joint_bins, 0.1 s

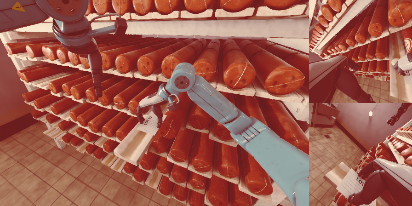R joints 60 37 -39 111 67 -90 10, 458 -144 1411, 0 0 -100, 70 71 0, 57, tips 15 9 125, 21 80 126, 4 83 126. L joints 119 12 -84 84 -98 93 -109, 473 3 1587, 0 0 -100, -100 0 0, 96, tips 15 12 123, 21 -106 124, 4 -106 125. Torso joints 653. Camera 95 -31 1733, 80 -29 -52, -34 -94 0

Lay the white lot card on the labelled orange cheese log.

127 135 133 120 134 130 115 113 128 128 128 128 128 128 128 128 128 128 128 128 128 128 128 128 255 128 128 128 128 128 128 128 128 128 128
